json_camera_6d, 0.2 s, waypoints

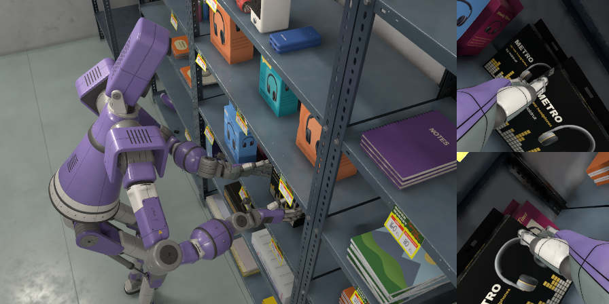R 185 166 1710, 30 -53 79, 92 38 -9, 36, tips 68 88 87, 33 134 103, 5 143 112, -22 136 106. L 139 109 1761, 78 53 -34, -57 38 -72, 34, tips 69 -88 86, 32 -131 108, 5 -141 113, -21 -132 109. Base. Camera 1467, 0 -71 -71
{"right": {"position": [0.185, 0.166, 1.710], "rotation": [0.253, -0.759, -0.600, 0.919, 0.382, -0.095], "gripper": 0.036, "thumb": [0.068, 0.088, 0.087], "index": [0.033, 0.134, 0.103], "middle": [0.005, 0.143, 0.112], "ring": [-0.022, 0.136, 0.106]}, "left": {"position": [0.139, 0.109, 1.761], "rotation": [0.251, -0.758, -0.601, -0.575, 0.383, -0.723], "gripper": 0.034, "thumb": [0.069, -0.088, 0.086], "index": [0.032, -0.131, 0.108], "middle": [0.005, -0.141, 0.113], "ring": [-0.021, -0.132, 0.109]}, "base": [0.000, 0.000, 0.000]}

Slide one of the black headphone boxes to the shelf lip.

{"right": {"position": [0.183, 0.163, 1.711], "rotation": [0.249, -0.757, -0.604, 0.926, 0.370, -0.082], "gripper": 0.032, "thumb": [0.069, 0.087, 0.087], "index": [0.032, 0.130, 0.108], "middle": [0.006, 0.137, 0.117], "ring": [-0.020, 0.127, 0.113]}, "left": {"position": [0.139, 0.111, 1.757], "rotation": [0.246, -0.760, -0.602, -0.593, 0.373, -0.713], "gripper": 0.018, "thumb": [0.069, -0.088, 0.086], "index": [0.032, -0.128, 0.111], "middle": [0.006, -0.136, 0.117], "ring": [-0.020, -0.129, 0.112]}, "base": [0.000, 0.000, 0.000]}
